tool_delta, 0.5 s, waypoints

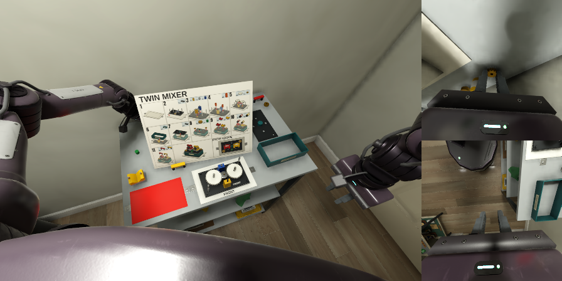R 345 496 160, 0 100 0, -31 0 95, 26. L -294 671 558, 15 94 31, -89 0 45, 19. Base. Head 9 56. Camera 688, 0 83 56, 100 0 0

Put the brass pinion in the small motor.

R500499500500500500500 L490500472500500500481 B500500500 E499500
